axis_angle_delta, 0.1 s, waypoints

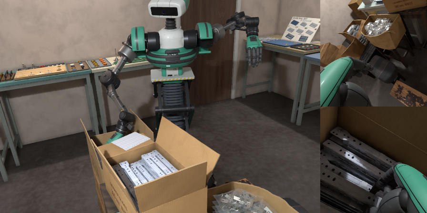R 573 -339 714, 16 12 -98, 40 -91 -5, 11, tips 15 25 124, 16 59 125, 7 44 65, -9 40 58, -21 40 52. L 321 398 1109, -1 0 -100, -98 17 1, 96, tips 15 12 123, 21 -106 124, 4 -106 125, -13 -107 122, -28 -104 102. Base. Camera 1707 -124 1483, -92 2 -40, 4 100 -5

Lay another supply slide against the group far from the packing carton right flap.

right position: 0.1 0.1 5.9; rotation: 0.94 -0.33 0.01 0.8; gripper: 0.1; thumb: 0.4 3.6 -1.5; index: 0.6 -3.0 -1.5; middle: 0.0 0.1 -0.2; ring: 0.0 0.1 0.0; little: 0.0 0.1 -0.1
left position: 0.0 0.0 0.0; rotation: -0.40 -0.18 0.90 0.5
base: 0.0 0.0 0.0
